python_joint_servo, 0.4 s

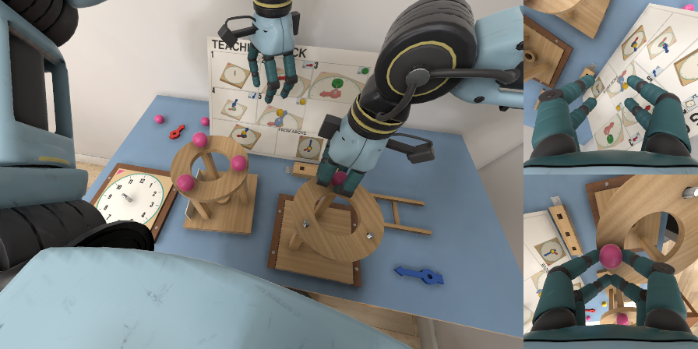R joints 124 27 -102 118 -61 76 83, 342 -22 202, 0 8 -100, -100 -2 0, 21, tips 19 -19 130, 19 19 131, -19 5 125, -19 -5 125. L joints 124 36 -108 91 -63 92 98, 484 149 250, 1 -1 -100, 69 72 0, 42, tips 19 29 131, 19 -29 131, -19 -29 131, -19 29 131. Torso joints 542. Head 21 58. Camera 118 25 517, 49 19 -85, 36 -93 0
right.servo_j([2.161, 0.479, -1.782, 2.051, -1.063, 1.334, 1.457])
right.gripper.move(0.021)
right.move_thumb(0.019, -0.019, 0.130)
right.move_index(0.019, 0.019, 0.131)
right.move_middle(-0.019, 0.005, 0.125)
right.move_ring(-0.019, -0.005, 0.125)
left.servo_j([2.159, 0.623, -1.878, 1.597, -1.105, 1.604, 1.718])
left.gripper.move(0.042)
left.move_thumb(0.019, 0.029, 0.131)
left.move_index(0.019, -0.029, 0.131)
left.move_middle(-0.019, -0.029, 0.131)
left.move_ring(-0.019, 0.029, 0.131)
torso.move(0.542)
head.move(0.372, 1.014)

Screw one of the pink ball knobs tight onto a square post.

right.servo_j([2.349, 0.430, -1.952, 2.054, -1.009, 1.231, 2.526])
right.gripper.move(0.006)
right.move_thumb(0.019, 0.004, 0.120)
right.move_index(0.019, -0.015, 0.112)
right.move_middle(-0.019, -0.013, 0.114)
right.move_ring(-0.019, 0.013, 0.114)
